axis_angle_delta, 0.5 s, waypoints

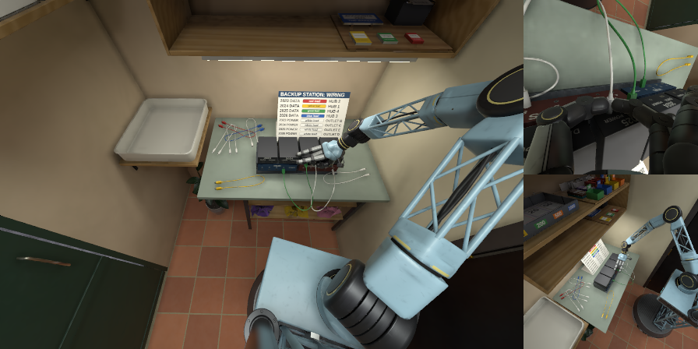R 648 117 103, -16 48 -86, -27 82 51, 2, tips 0 -15 157, 30 124 158, 0 11 160, -30 111 168. Base. Camera 7 223 896, 53 16 -83, 28 -96 0

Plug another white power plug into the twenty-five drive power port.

position: 0.0 -0.2 0.3; rotation: -0.21 0.37 0.91 0.5; gripper: 0.5; thumb: 0.0 -0.2 0.0; index: 0.0 -0.1 0.0; middle: 0.0 0.1 0.0; ring: 0.0 -0.1 0.0
